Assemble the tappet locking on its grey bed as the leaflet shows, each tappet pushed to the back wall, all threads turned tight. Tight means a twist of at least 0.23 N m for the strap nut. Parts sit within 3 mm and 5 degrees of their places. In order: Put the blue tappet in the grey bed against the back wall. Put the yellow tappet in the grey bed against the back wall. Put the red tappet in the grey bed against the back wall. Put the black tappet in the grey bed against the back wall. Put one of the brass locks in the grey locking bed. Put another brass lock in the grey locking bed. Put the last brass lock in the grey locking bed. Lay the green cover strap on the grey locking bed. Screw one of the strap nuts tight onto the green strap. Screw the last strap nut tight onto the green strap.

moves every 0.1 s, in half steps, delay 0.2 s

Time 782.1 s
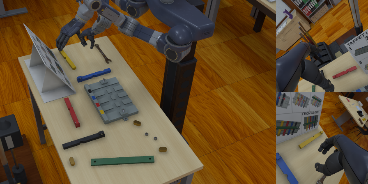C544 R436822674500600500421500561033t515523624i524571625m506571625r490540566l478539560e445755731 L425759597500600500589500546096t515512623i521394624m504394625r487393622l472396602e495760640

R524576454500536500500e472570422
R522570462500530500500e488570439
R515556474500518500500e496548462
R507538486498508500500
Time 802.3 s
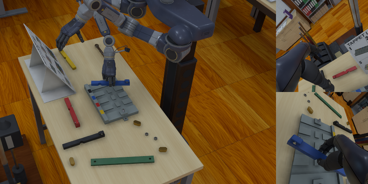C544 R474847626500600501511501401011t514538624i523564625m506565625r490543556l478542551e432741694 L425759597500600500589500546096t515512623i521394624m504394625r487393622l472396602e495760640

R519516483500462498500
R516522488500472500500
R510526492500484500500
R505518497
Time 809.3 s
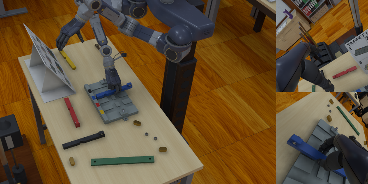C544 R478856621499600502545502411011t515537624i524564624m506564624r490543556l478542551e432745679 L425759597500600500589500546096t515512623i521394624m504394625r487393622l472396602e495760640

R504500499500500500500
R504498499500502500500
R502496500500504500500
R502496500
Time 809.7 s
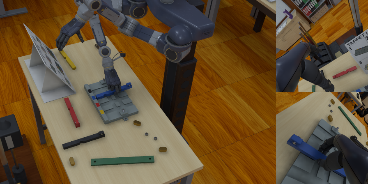C544 R478857621500600503546503411011t515537624i524564624m506564624r490543556l478542551e432745678 L425759597500600500589500546096t515512623i521394624m504394625r487393622l472396602e495760640

hold
R502496498498498502500
R500498498
R499498496
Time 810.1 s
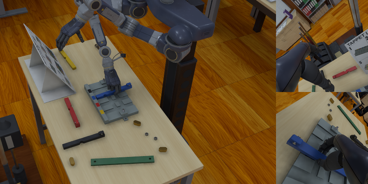C544 R478857621500600503544503410011t515537624i524563624m506564624r490543556l478542551e432745678 L425759597500600500589500546096t515512623i521394624m504394625r487393622l472396602e495760640

R497496497500500502500
R497496497
R500498498498500502500
R502498500499500504500t503526489i498489497
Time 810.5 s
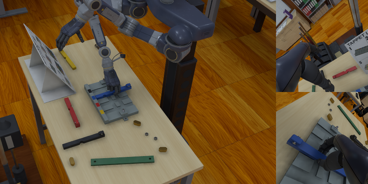C544 R477857621499600503545503411011t515537624i524564624m506564624r490543556l478542551e432746678 L425759597500600500589500546096t515512623i521394624m504394625r487393622l472396602e495760640

hold
hold
R502498498
hold
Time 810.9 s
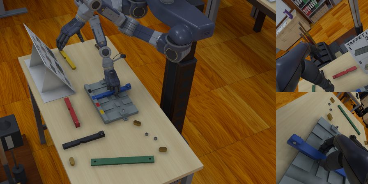C544 R477858621497600502545503411011t515537624i524564625m506564624r490543556l478542551e432746678 L425759597500600500589500546096t515512623i521394624m504394625r487393622l472396602e495760640

hold
R507498503
R513498505
R513494503500500500500
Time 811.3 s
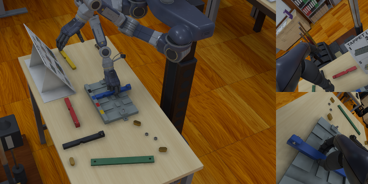C544 R477858621497600502545503411011t515537624i524564625m506564624r490543556l478542551e432746677 L425759597500600500589500546096t515512623i521394624m504394625r487393622l472396602e495760640

R511490502
R506486501
R504484501
hold
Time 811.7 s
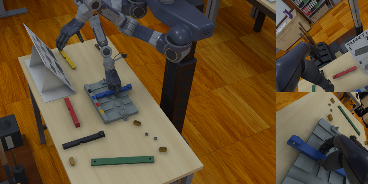C544 R478857621497600502545503411011t515538624i524564625m506564624r490543556l478542551e432746678 L425759597500600500589500546096t515512623i521394624m504394625r487393622l472396602e495760640

hold
hold
R502496498503500495500
R499494496504498491500
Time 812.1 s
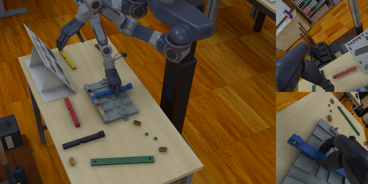C544 R478856621497600502545503411011t515538624i524564625m506564624r490543556l478542551e432744678 L425759597500600500589500546096t515512623i521394624m504394625r487393622l472396602e495760640

R499496496503498493500
R502498498
R502498500
R504498499500498500500
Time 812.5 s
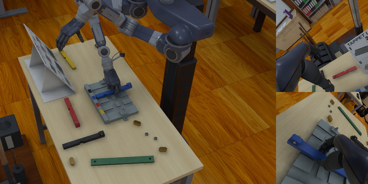C544 R478856621502600504546503411011t515538624i524564625m506564624r490543556l478542551e432744677 L425759597500600500589500546096t515512623i521394624m504394625r487393622l472396602e495760640

R504498499500496500500
hold
R502496500
R502496500498502502500
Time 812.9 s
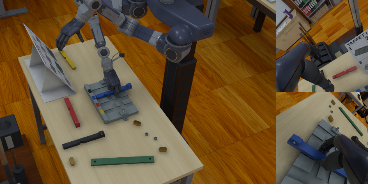C544 R478857621502600504548503412011t515538624i524564625m506564624r490543556l478542551e432744677 L425759597500600500589500546096t515512623i521394624m504394625r487393622l472396602e495760640

R500498498
R499496496
R497496497500500502500
R497496497
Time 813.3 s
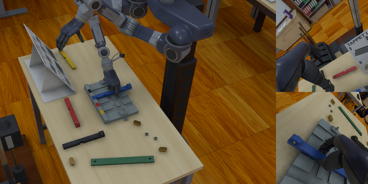C544 R478857621501600503547502412011t515538624i524564625m506564624r490543556l478542551e432745678 L425759597500600500589500546096t515512623i521394624m504394625r487393622l472396602e495760640

R500498498498500502500
R502500500t501525489i499487496
R502498500498500502500
hold
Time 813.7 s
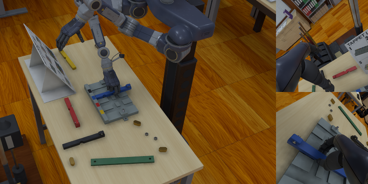C544 R477858620500600503547502412011t515538624i524564625m506564624r490543556l478542551e432745677 L425759597500600500589500546096t515512623i521394624m504394625r487393622l472396602e495760640

hold
R509498502
R513498505
R513494505
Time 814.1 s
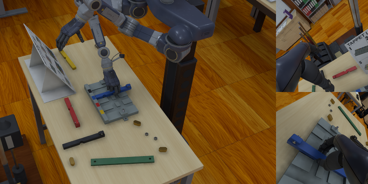C544 R477858620500600502547502412011t515537624i525564625m506564624r490543556l478542551e432746678 L425759597500600500589500546096t515512623i521394624m504394625r487393622l472396602e495760640

R509490502
R504486499
R504484499
hold
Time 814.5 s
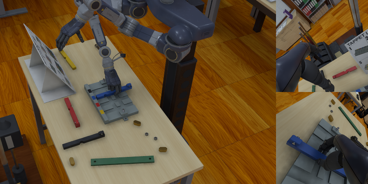C544 R478857621500600503547502412011t515537624i525564625m506564624r490543556l478542551e432746678 L425759597500600500589500546096t515512623i521394624m504394625r487393622l472396602e495760640

hold
hold
R502494500502502500500
R502492498503506497500
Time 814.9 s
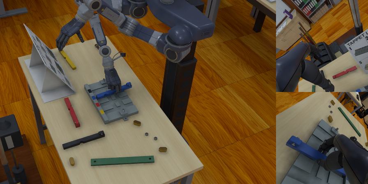C544 R478856621500600503547502412011t514538624i525563625m507564625r490543556l478542551e432744678 L425759597500600500589500546096t515512623i521394624m504394625r487393622l472396602e495760640

R502492498503506495500t503525489i497489496
R502492500503506495500
R502494500
hold
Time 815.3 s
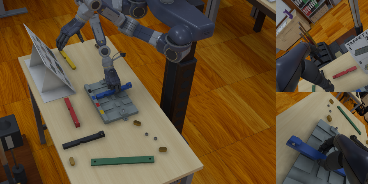C544 R478855621502600505544503410011t514538624i524564625m506564625r490543556l478542551e432743677 L425759597500600500589500546096t515512623i521394624m504394625r487393622l472396602e495760640

hold
hold
R502494500498498500500
R502496500498494500500
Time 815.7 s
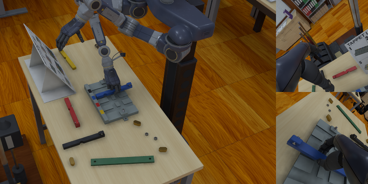C544 R478855621503600505543503410011t514538624i523564625m506564624r490543556l478542551e432743677 L425759597500600500589500546096t515512623i521394624m504394625r487393622l472396602e495760640

R502498500
R502500500
R502500498
R502500498
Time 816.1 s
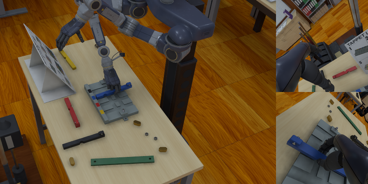C544 R478856621503600504545503411011t514538624i523564625m506564624r490543556l478542551e432744678 L425759597500600500589500546096t515512623i521394624m504394625r487393622l472396602e495760640

R502500498
R500498498
R497496497498500502500
R497496497
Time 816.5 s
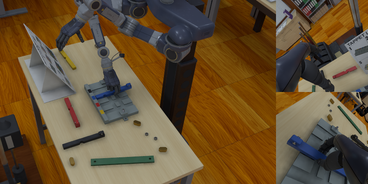C544 R478857621503600504545503411011t514538624i523564625m506564624r490543556l478542551e432745678 L425759597500600500589500546096t515512623i521394624m504394625r487393622l472396602e495760640

hold
R500498498
hold
hold
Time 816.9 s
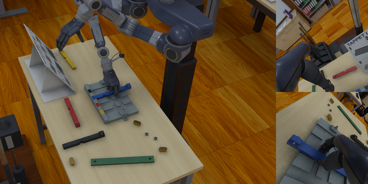C544 R477857621502600504545502411011t515538624i523564625m506564624r490543556l478542551e432745678 L425759597500600500589500546096t515512623i521394624m504394625r487393622l472396602e495760640

hold
R502500498t501513495i500494498m499494497
Rt499500500i500499500m500499500
R500498500t500499500i500502500m500502500
Rt500499499i500504500m500504500
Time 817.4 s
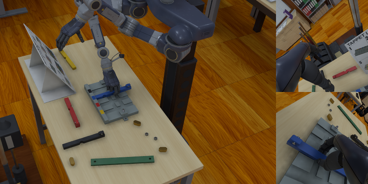C544 R477858620502600504545502411011t515537624i523563625m506564624r490543556l478542551e432746678 L425759597500600500589500546096t515512623i521394624m504394625r487393622l472396602e495760640

Rt500498499i500504500m500504500
Rt500488500i500508501m500508501r500499502l500499501
Rt500487500i500506500m500506501r500496504l501497503
Rt500490500i500504500m500505501r500499505l500499503
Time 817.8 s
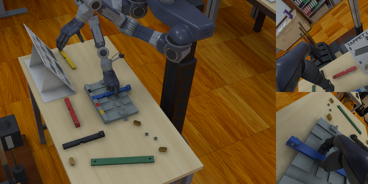C544 R477858620502600504545502411017t515534624i524567625m506567624r490543556l478542551e432746678 L425759597500600500589500546096t515512623i521394624m504394625r487393622l472396602e495760640

Rt500496500m500503501r500499503l500500504
Ri500499500m500503501r500500502l501499505
R502494500t501500500m500504501r500501504l500500503
R502486500r500501504l500500502
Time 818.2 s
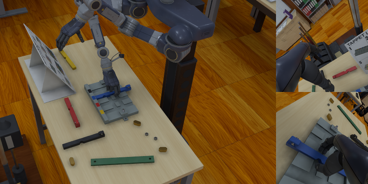C544 R477858621502600504545502411035t514522624i524573625m506572625r490541561l478541554e432745678 L425759597500600500589500546096t515512623i521394624m504394625r487393622l472396602e495760640

R499474504502496500500m500499500r500500502l500500502
R492462510502492500500m500496499r500499501l501500501
R479460523500486500500r500499501
R463466537500476500500m500498500l501499501e508460545
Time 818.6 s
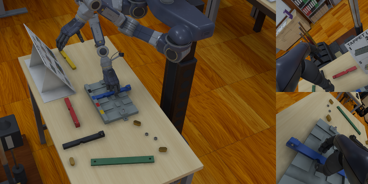C544 R476854621502600504546503411036t515522624i523572625m506575626r490541564l478540558e433742678 L425759597500600500589500546096t515512623i521394624m504394625r487393622l472396602e495760640

R450476550500470500500r500500501l500499501e508472554
R445488555500466500500r500500501e504490556
R445496555498464500500e500508562
R443498556498466500500e500520564
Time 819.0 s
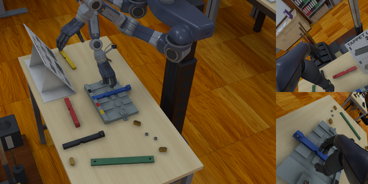C544 R468847629501600504560503420034t515522624i523572625m506572625r490540566l479539560e435732687 L425759597500600500589500546096t515512623i521394624m504394625r487393622l472396602e495760640

R445500555500466500500e500528564
R445500557500464500500e501536559
R445498555500464500500e503536551
R445498555500466500500e503540542
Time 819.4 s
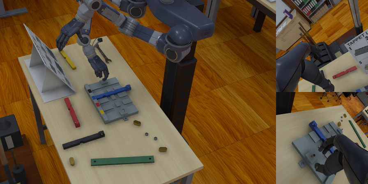C544 R455847641500600503579501439034t515522624i523572625m506572625r490540566l478539560e435736701 L425759597500600500589500546096t515512623i521394624m504394625r487393622l472396602e495760640

R445500555500466500500e502544536
R445500555500464500500e503544532
R445500555500464500500e502536520
R445498555500464500500e498520502
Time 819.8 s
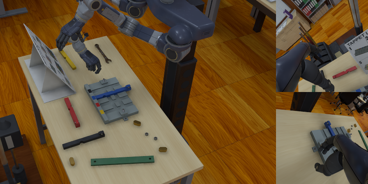C544 R442847654500600501593501463034t515522624i523572625m506572625r490540566l478539560e436744713 L425759597500600500589500546096t515512623i521394624m504394625r487393622l472396602e495759640

R444498554500464500500e497512495
R444500554500464500500e498522498
R446500553500466500500e495528495
R444498554500466500500e496516491
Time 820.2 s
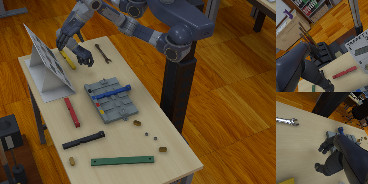C544 R429847667500600500599500490034t515522624i523572625m506572625r490540566l478539560e436750715 L425759597500600500589500546096t515512623i521394624m504394625r487393622l472396602e495760640

R444498554500464502500e492512483
R445500555502464502500e491510479
R445500555502464502500
R444498554500464500500
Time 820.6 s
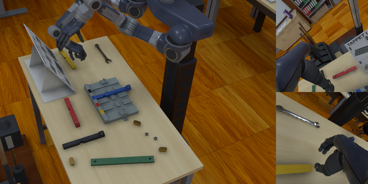C544 R416847679500600500599500517034t515522624i523572625m506572625r490540566l478539560e435754714 L425759597500600500589500546096t515512623i521394624m504394625r487393622l472396602e495760640

R448502553500468500500
R453506547500470502500
R463510537500474502500
R475516526502482502500
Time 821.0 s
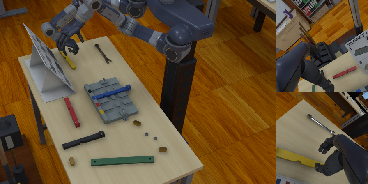C544 R403847692501600500591500542034t515522624i523572625m506572625r490540566l478539560e434756710 L425759597500600500589500546096t515512623i521394624m504394625r487393622l472396602e495760640

R489514513e501526496
R497506505500498502500e503518503
Re503510503
hold
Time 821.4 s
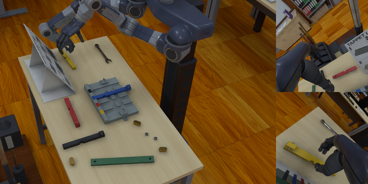C544 R396850698500600500584500554034t515522624i523572625m506572625r490540566l478539560e433760708 L425759597500600500589500546096t515512623i521394624m504394625r487393622l472396602e495760640

hold
R503498497
hold
hold
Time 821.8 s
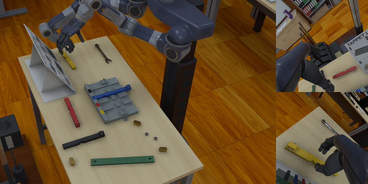C544 R396851699500600500584500554034t515522624i523572625m506572625r490540566l478539560e434761709 L425759597500600500589500546096t515512623i521394624m504394625r487393622l472396602e495760640

R503496497
hold
hold
hold
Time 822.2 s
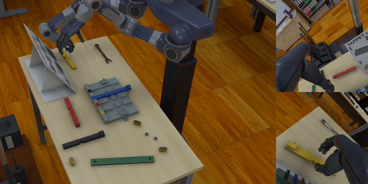C544 R396850698500600500584500554034t515522624i523572625m506572625r490540566l478539560e434761709 L425759597500600500589500546096t515512623i521394624m504394625r487393622l472396602e495760640

R502512500
R502526502500498500500
R504538501
R502542502
R504536501
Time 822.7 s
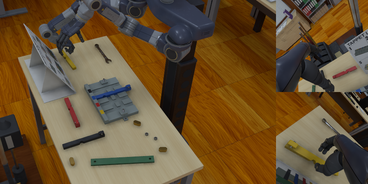C544 R396853698500600500584500555034t515522624i523572625m506572625r490540566l478539560e433763708 L425759597500600500589500546096t515512623i521394624m504394625r487393622l472396602e495760640

R504524499
R502512500
hold
hold
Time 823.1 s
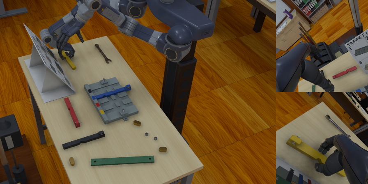C544 R396862698500600500584500555034t515522624i523572625m506572625r490540566l478539560e433769705 L425759597500600500589500546096t515512623i521394624m504394625r487393622l472396602e495760640

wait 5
Rt500504500i500496500m500495500
hold
Rt500504500i500496500m500495500
Rt500504500i500496500m500495500
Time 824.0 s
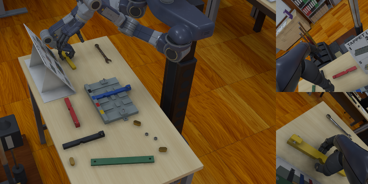C544 R396862698500600500584500555032t515523624i523571625m506570625r490540566l478539560e433770705 L425759597500600500589500546096t515512623i521394624m504394625r487393622l472396602e495760640

Ri500496500m500499500
Rt500503500i500496500
R502498500t500504500i500501500
hold
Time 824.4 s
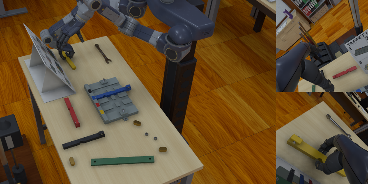C544 R396862699500600500584500555023t515528624i524566625m506566626r490540566l478539560e433770705 L425759597500600500589500546096t515512623i521394624m504394625r487393622l472396602e495760640

Rt499504500
Rt499503500
Rt500503500
Rt500503500
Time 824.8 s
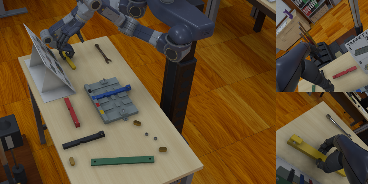C544 R396862699500600500584500555020t515532624i524567625m506567626r490540566l478539560e433770705 L425759597500600500589500546096t515512623i521394624m504394625r487393622l472396602e495760640

Rt500503500
Rt500503500
Rt500503500
Rt500500499m500498499
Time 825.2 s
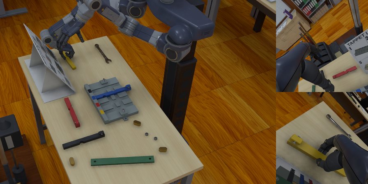C544 R396862699500600500584500555016t515536624i524567625m506567626r490540566l478539560e433770705 L425759597500600500589500546096t515512623i521394624m504394625r487393622l472396602e495760640

Rt501509497i499495499m500494498r500500499l501500499
Rt502519493i499490498m500489496r500500497l501500497
Rt503525489i499487496m499486494
Rr500500497l501500497
R504494499i498488496r500500497l501500497
R504490499r500500497
